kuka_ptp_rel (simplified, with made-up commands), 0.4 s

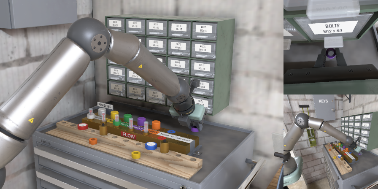R joints 24 40 8 86 30 16 -46, 744 -184 38, 67 0 -74, 1 -100 0, 26. Torso joints 538. Camera -329 -656 493, 81 52 -28, 54 -84 0

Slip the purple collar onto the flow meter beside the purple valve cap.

PTP_REL {A1 2.77, A2 -8.98, A3 6.04, A4 10.18, A5 3.06, A6 2.64, A7 -8.87}
GRIP(22.5)
